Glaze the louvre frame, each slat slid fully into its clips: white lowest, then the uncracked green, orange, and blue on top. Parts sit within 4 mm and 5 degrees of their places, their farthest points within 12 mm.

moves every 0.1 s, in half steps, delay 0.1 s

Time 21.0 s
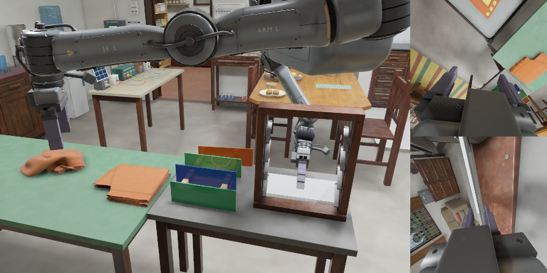C524 R593672520479564426518577561024e572562590 L416581427500600500477500597094e498521409

R505476529
R492468547502500499500e475470530
R471464557506500498500
R443472556509500498500
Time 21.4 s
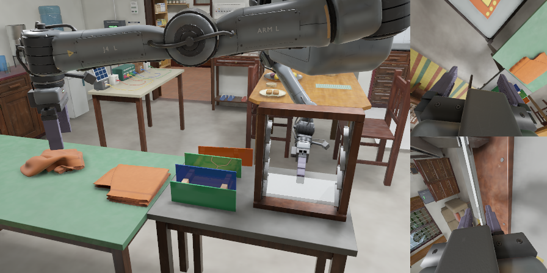C524 R593668526479565427519576562032e570558594 L416581427500600500477500597094e498521409

R423482551510500497500
R409490547513500497500
R405492545515500496500
R408492545513500494500
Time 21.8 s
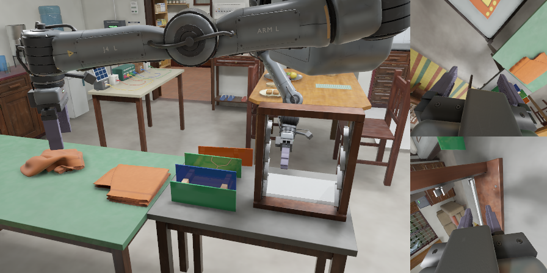C524 R577663538480571433520570568032e558547602 L416581427500600500477500597094e498521409

R407490544513500494500
R403490539515500496500
R401492530517500496500
R400494519519500495500
